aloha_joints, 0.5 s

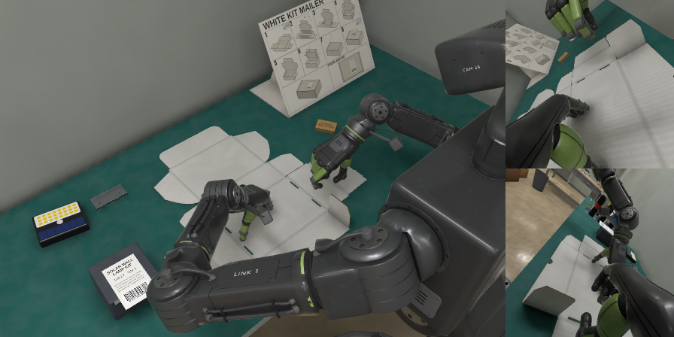R joints 21 36 -30 117 72 -75 -36, 369 -83 88, 2 16 -99, 16 97 16, 22, tips 16 21 107, 17 73 108, 6 44 74, -10 40 66, -21 39 59. L joints 58 42 -83 96 84 -42 -30, 443 85 15, 0 -3 -100, -26 97 -3, 96, tips 15 11 123, 21 -106 124, 4 -106 125, -13 -107 122, -28 -104 102. Torso joints 428. Base. Camera -129 599 989, 53 -46 -71, -66 -75 0
[1.015, 0.740, -1.456, 1.675, 1.463, -0.736, -0.521, 1.00, 0.015, 0.011, 0.123, 0.021, -0.106, 0.124, 0.004, -0.106, 0.125, -0.013, -0.107, 0.122, -0.028, -0.104, 0.102, 0.369, 0.620, -0.530, 2.040, 1.264, -1.304, -0.632, 0.23, 0.016, 0.021, 0.107, 0.017, 0.073, 0.108, 0.006, 0.044, 0.074, -0.010, 0.040, 0.066, -0.021, 0.039, 0.059, 0.428, 0.000, 0.000, 0.000]

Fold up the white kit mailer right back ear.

[1.009, 0.736, -1.465, 1.660, 1.461, -0.743, -0.527, 0.91, 0.014, 0.007, 0.123, 0.021, -0.106, 0.124, 0.004, -0.096, 0.127, -0.013, -0.107, 0.122, -0.028, -0.104, 0.102, 0.590, 0.541, -0.540, 1.565, 1.331, -1.327, -0.878, 0.24, 0.016, 0.021, 0.107, 0.017, 0.073, 0.108, 0.006, 0.044, 0.075, -0.010, 0.040, 0.067, -0.021, 0.039, 0.059, 0.428, 0.000, 0.000, 0.000]
